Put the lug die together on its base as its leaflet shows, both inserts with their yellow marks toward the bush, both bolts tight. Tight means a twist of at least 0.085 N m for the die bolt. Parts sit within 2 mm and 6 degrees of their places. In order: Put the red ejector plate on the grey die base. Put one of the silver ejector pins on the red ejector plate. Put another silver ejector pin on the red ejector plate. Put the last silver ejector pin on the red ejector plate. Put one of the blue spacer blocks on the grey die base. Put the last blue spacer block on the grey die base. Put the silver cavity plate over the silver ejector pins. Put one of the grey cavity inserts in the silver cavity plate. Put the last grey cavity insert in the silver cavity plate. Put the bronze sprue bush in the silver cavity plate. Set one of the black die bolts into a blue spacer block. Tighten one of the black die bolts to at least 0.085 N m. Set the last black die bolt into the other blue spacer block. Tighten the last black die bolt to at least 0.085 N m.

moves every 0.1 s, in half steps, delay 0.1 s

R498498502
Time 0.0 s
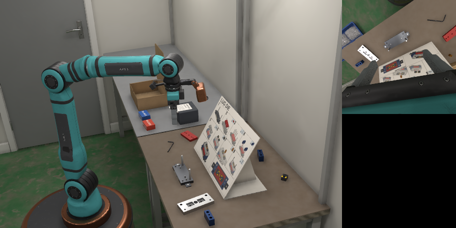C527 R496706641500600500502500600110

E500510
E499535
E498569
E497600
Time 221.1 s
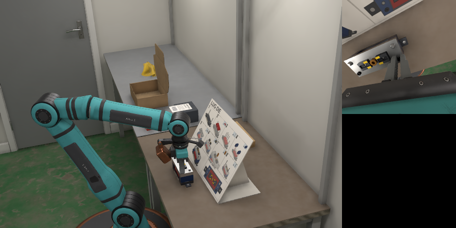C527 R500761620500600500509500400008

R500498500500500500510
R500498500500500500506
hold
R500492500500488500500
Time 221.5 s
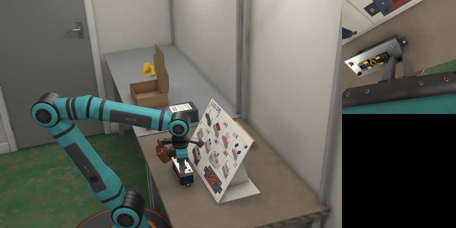C527 R500761620499600500508500400015

R500484500500472500500
R500482500500436500500
R498488500500400500500
R498494500500374500500
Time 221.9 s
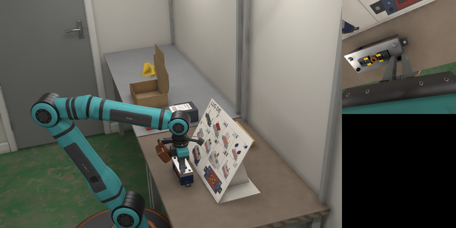C527 R500759620499600500523500403014

R498498499500362500500
R500500500500358500500
R500500500500356500500
R500500500500356500500
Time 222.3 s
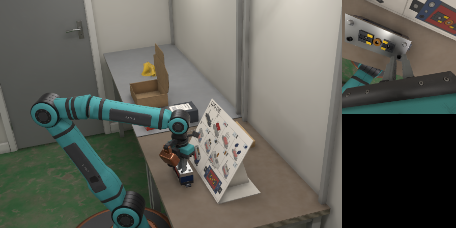C527 R500759620500600500577500436014

R500498500500356500500
R500498500500358500500
R500498500500358500500
R498498500500356500500
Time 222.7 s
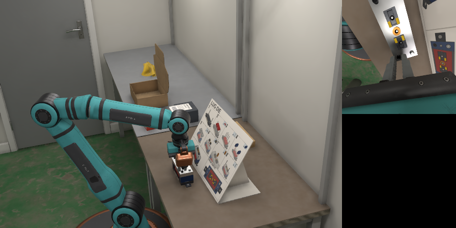C527 R500759620500600499597501524014

R498498499500356500500
R498500499501356498500
R500500500502356499500
R500500500500356500500
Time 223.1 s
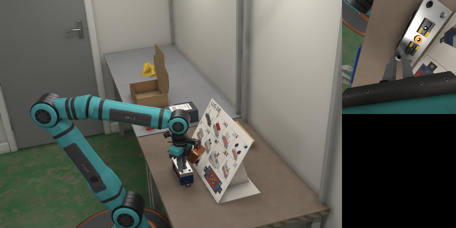C527 R500759620500600499548501588014

R500498500500356500500
R500498500500356500500
R500498500500358500500
R500498500500358500500
